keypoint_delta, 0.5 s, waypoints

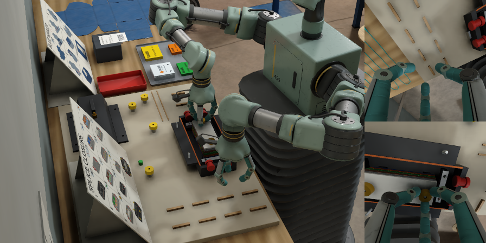R 36 1194 1503, 0 100 0, 13 0 99, 21, tips 0 -18 147, 15 9 147, -17 9 147. L 113 1122 1152, 0 100 0, -26 0 97, 44, tips 0 30 147, 26 -15 147, -26 -15 147. Base. Camera 1291, -2 62 78, 100 2 0

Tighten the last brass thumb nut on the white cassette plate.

R500500501487501530517501470t500515492i483493491m516489490 L501500501500500495497499504t500500500i500500500m500500499 B500500500
